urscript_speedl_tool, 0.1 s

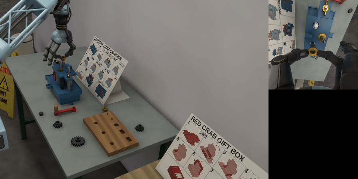R -349 746 1528, 0 100 1, -78 0 -63, 24, tips 0 -26 158, 30 95 176, 0 21 161, -30 95 176. Base. Camera 973, 5 52 85, 100 -10 0

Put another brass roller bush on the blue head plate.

speedl(in_tool([0.001, -0.010, 0.010, 0.00, 0.00, 0.00]), a=5)
rq_move(240)
set_thumb([0.000, 0.000, 0.000])
set_index([0.000, 0.000, 0.000])
set_middle([0.000, 0.000, 0.000])
set_ring([0.000, 0.000, 0.000])
set_base([0.000, 0.000, 0.00])
